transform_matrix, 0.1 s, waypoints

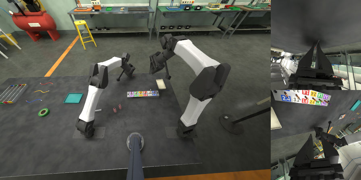R 402 -117 209, 22 55 -80, -49 78 40, 26. L 573 51 14, 31 -46 -83, 83 56 0, 10. Head 0 52. Camera -85 0 638, 62 0 -79, 0 -100 0
right matrix: -0.845 -0.486 0.221 0.402 -0.302 0.776 0.553 -0.117 -0.440 0.401 -0.804 0.209; gripper: 0.026
left matrix: -0.465 0.828 0.314 0.573 0.686 0.561 -0.464 0.051 -0.560 0.000 -0.828 0.014; gripper: 0.010
head: -0.001 0.908

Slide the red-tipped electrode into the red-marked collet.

right matrix: -0.841 -0.493 0.221 0.403 -0.312 0.777 0.546 -0.117 -0.441 0.391 -0.808 0.209
left matrix: -0.466 0.828 0.313 0.575 0.687 0.561 -0.463 0.049 -0.558 -0.001 -0.830 0.014; gripper: 0.000
head: 0.000 0.901
